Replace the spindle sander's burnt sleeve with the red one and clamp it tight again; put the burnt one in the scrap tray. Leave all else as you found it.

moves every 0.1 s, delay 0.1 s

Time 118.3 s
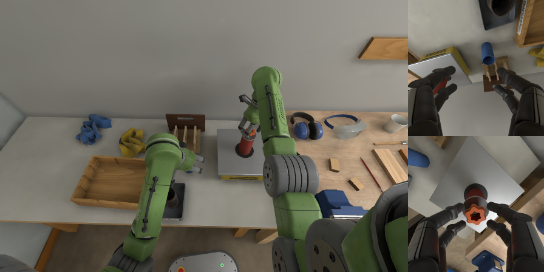C553 R549654372500600500571500571039t518472647i518527647m482528647r482473646e548598295 L486650334515590542406500534072t519544646i518456646m482456646r482544646e455641251

R500499499500444500500
R500499499500444500500
R499499499500444500500
R500499499500444500500
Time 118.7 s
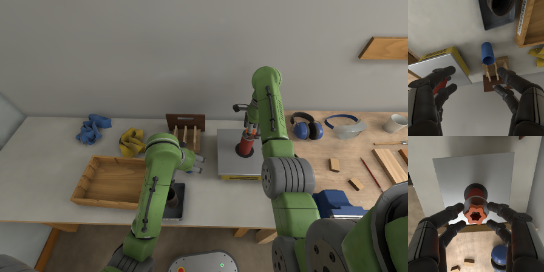C553 R549654372500600500497500600039t518472647i518527647m482528647r482473646e548602296 L486650334515590542406500534072t519544646i518456646m482456646r482544646e455641251

R499499498500444500500e500512504 Le500499501
R500500498500444500500
R499500499500445500500
R500499499500445500500
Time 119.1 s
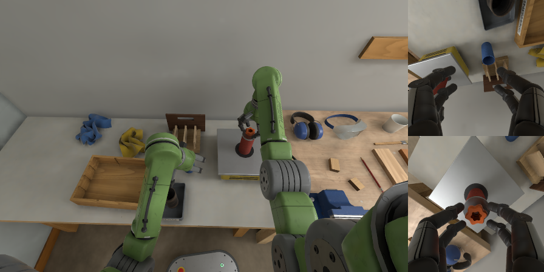C553 R549653372500600500425500566039t518472647i518527647m482528647r482473646e548607297 L486649334515590542406500534072t519544646i518456646m482456646r482544646e455641251

R500499499500444500500
R499499499500444500500
R499499498500444500500
R500499498500444500500
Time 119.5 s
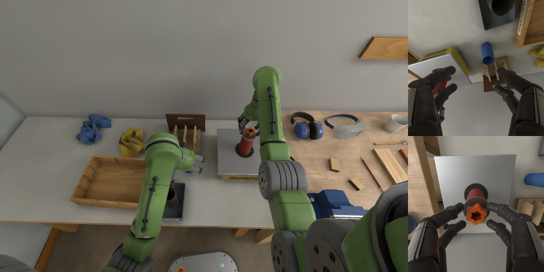C553 R549653372500600500400500492039t518472647i518527647m482528647r482473646e548610298 L486649334515590542406500534072t519544646i518456646m482456646r482544646e455641251

R500499499500444500500
R500499499500444500500e500501501
R499500499500444500500e500497500 Le501501503
R499499499501444500500
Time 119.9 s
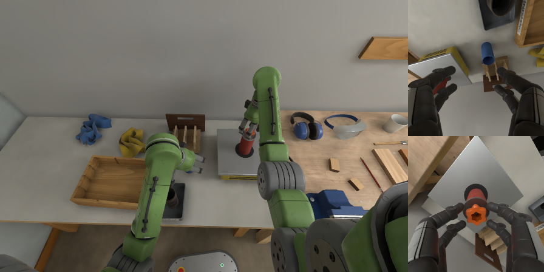C553 R549654372500600499438499422039t518472647i518527647m482528647r482473646e548613298 L486650334515590542406500534072t519544646i518456646m482456646r482544646e455641250

R499500498501444500500e499501499
R500498499501444500500
R500500498500447500500
R500499498500465500500e500502502
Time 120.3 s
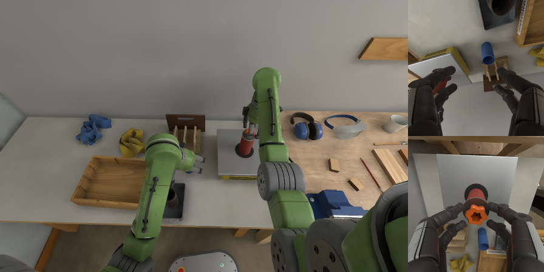C553 R549654372500600500513500401039t518472647i518527647m482528647r482473646e548613298 L486650334515590542406500534072t519544646i518456646m482456646r482544646e455641251

R500499499500486499500 Le501502503
R499499499
R499499499500500500500
R499498499
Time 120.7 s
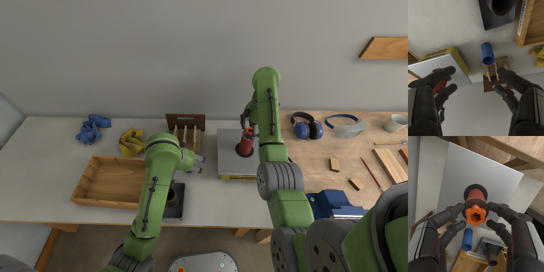C553 R549653372501600500534499406039t518472647i518527647m482528647r482473646e548613298 L486649334515590542406500534072t519544646i518456646m482456646r482544646e455641251

Rt500503500i500497500m500497500r500501501
Rt500505500i500494500m500494500r500504501
Rt500505500r500505500
Rt500505500i500494500m500494500r500506500
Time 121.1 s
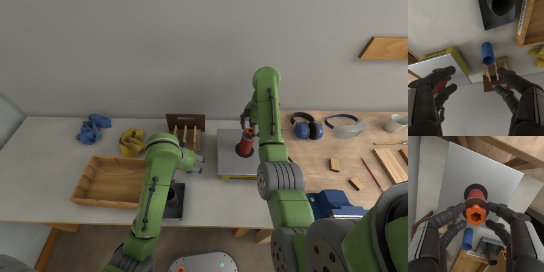C553 R549653372500600500534500406032t518476647i518524647m482524647r482474647e548613298 L486650334515590542406500534072t519544646i518456646m482456646r482544646e455641251

Rt500505500i500494500m500494500r500506500
Rt500505500i500494500m500494500r500505500
Rt500505500i500494500m500494500r500506500
Rt500505500i500499500m500499500r500506500
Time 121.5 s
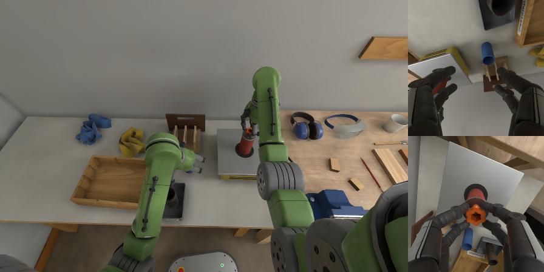C553 R549653372500600500534500406020t518482647i518518647m482519647r482481647e548613298 L486650334515590542406500534072t519544646i518456646m482456646r482544646e455641251

Rt500504499i500493498m500493498r500506498
Rt500513494i500480491m500479491r500519491
Rt500521489i500467482m500467482r500531483
Rt500524487i500464479m500464479r500534480
R500498499501502500500i500465480m500465480r500533481
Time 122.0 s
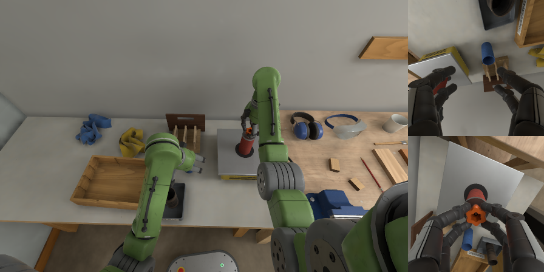C553 R549654372500600499534499406015t519485646i518516646m482516646r482484646e548613298 L486650334515590542406500534072t519544646i518456646m482456646r482544646e455641251

R500498499500520500500i500466481r500533482
R500498499500541500500t499522489
R500498499500553500500
R500498499500556500500
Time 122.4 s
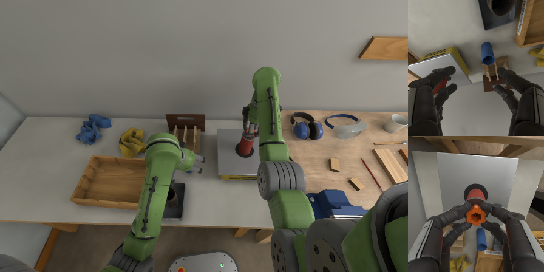C553 R549654372500600499497500400015t519485646i518516646m482516646r482484646e548612298 L486650334515590542406500534072t519544646i518456646m482456646r482544646e455641251

R500498499500556500500
R500498499500557499500
R500498499500556499500
R500498499500556500500
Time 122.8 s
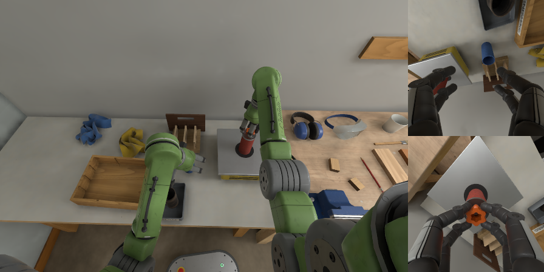C553 R549654372500600499425500434015t519485646i518516646m482516646r482484646e548607297 L486650334515590542406500534072t519544646i518456646m482456646r482544646e455641251

R500498499501556500500
R500498499500556500500
R500498499500556500500
R500498500500556500500
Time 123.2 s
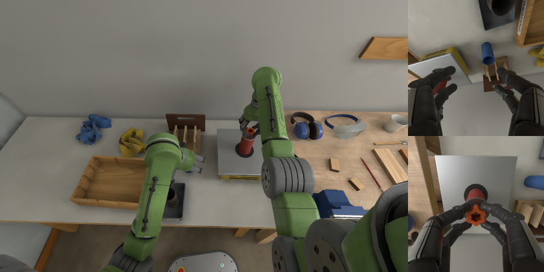C553 R549654372499600499400500509015t519485646i518516646m482516646r482484646e548603296 L486650334515590542406500534072t519544646i518456646m482456646r482544646e455641251

R500498499500556500500
R500498499500556500500
R501498500500556500500e500492501
R501498499500556500500e500498501
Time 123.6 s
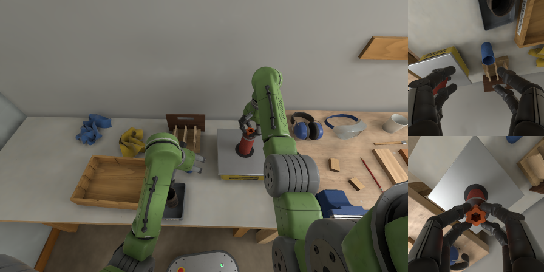C553 R549654372499600500438500578015t519485646i518516646m482516646r482484646e548598295 L486650334515590542406500534072t519544646i518456646m482456646r482544646e455641251

R501498499500556500500e500499501
R501498499500556500500e500501502
R501498499500556500500
R501498499500556500500e500501502 Le500499501
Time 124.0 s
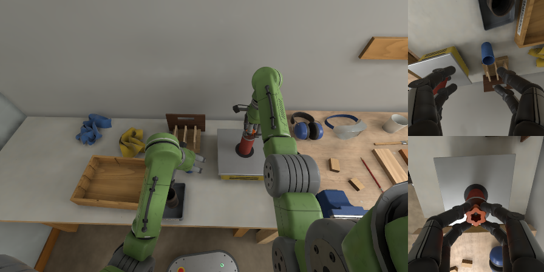C553 R549654372499600500514500599015t519485646i518516646m482516646r482484646e549597295 L486649334515590542406500534072t519544646i518456646m482456646r482544646e455641251

R501498499500556500500
R501498499500556500500e500501502 Le500498500
R501498499500556500500e500501502
R500498499500556500500e500501502
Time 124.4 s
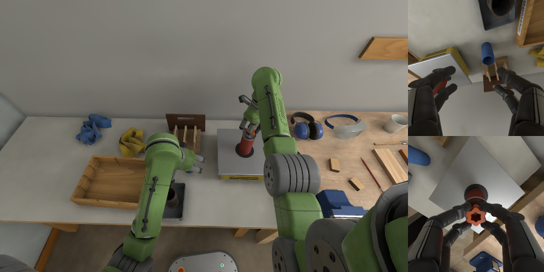C553 R549654372500600500581500558015t519485646i518515646m482516646r482484646e549597295 L486650334515590541406500535072t519544646i518456646m482456646r482544646e455641251

R500498499500556500500e500500501
R500498499500554500500e500500501
R500498498500536500500
R500498498500515500500
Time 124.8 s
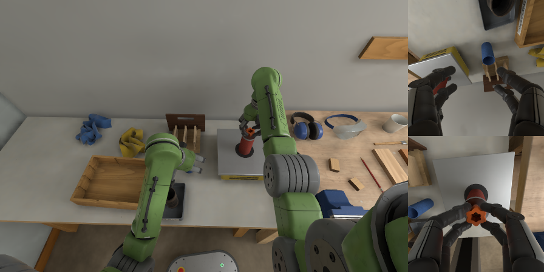C553 R549654372500600500599500485015t519485646i518515646m482516646r482484646e548598295 L486650334515590542406500534072t519544646i518456646m482456646r482544646e455641250

hold
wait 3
Rt499513494i501480491m501480491r501519492
Rt500501500i500498500m500498500r500502500
Rt500499500i500501500m500501500r500499500
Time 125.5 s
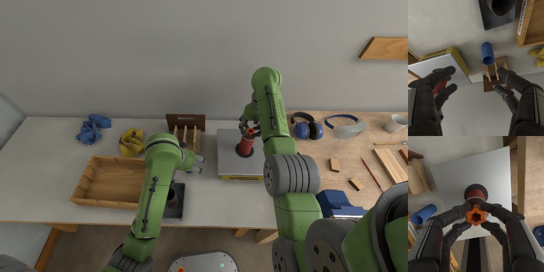C553 R549654372500600500598500479015t519484646i518516646m482516646r482483646e548597295 L486650334515590542406500534072t519544646i518456646m482456646r482544646e455641250

Rt500499500i500501500m500501500r500499500
R500499499t500499499i500502499m500502499r500499499
Rt500498499i500502499m500502499r500499499
Rt500492500i500509500m500509500r500493500
Rt499489500i500509500m500509500r500490500
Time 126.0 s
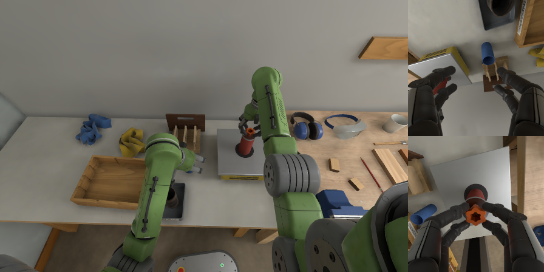C553 R549654372500600500598500479022t519481646i518519646m482519646r482480646e548597295 L486650334515590542406500534072t519544646i518456646m482456646r482544646e455641251

Rt499493501r500492501
Rm500503500r500497500
R499499499500490500500
R499499498500469500500
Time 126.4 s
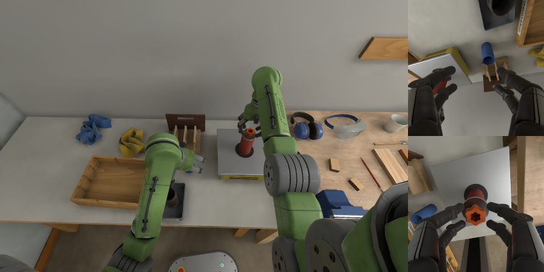C553 R549654372500600500598500480039t518472647i518527646m482527646r482472647e548597295 L486650334515590542406500534072t519544646i518456646m482456646r482544646e455641251

R500499498500452500500
R500500498500445500500e500512502 Le500499501
R500499499501444500500
R500499499501445500500
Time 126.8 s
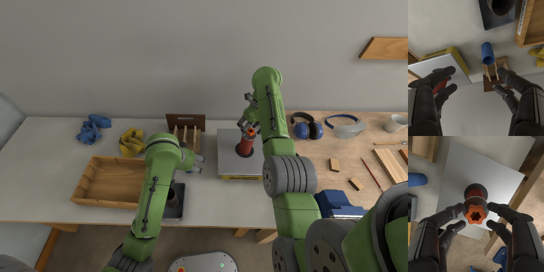C553 R549654372500600500589500546039t518472647i518527646m482527646r482472646e548600295 L486649334515590542406500534072t519544646i518456646m482456646r482544646e455640251

R500499499500445500500
R499500499500445499500
R499499499500444500500e500511504 Le500499501
R499499499500444500500
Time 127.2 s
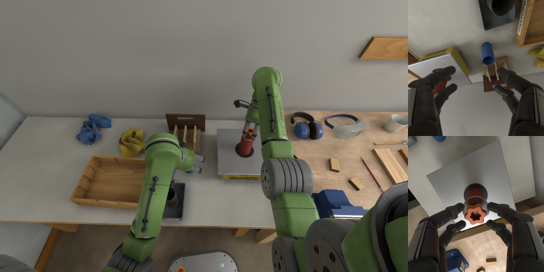C553 R549654372500600500529500596039t518472647i518527646m482527646r482472646e548604296 L486649334515590542406500534072t519544646i518456646m482456646r482544646e455640251

R500499499500444500500
R500500498500445500500
R500499499500445500500
R500499499500445500500
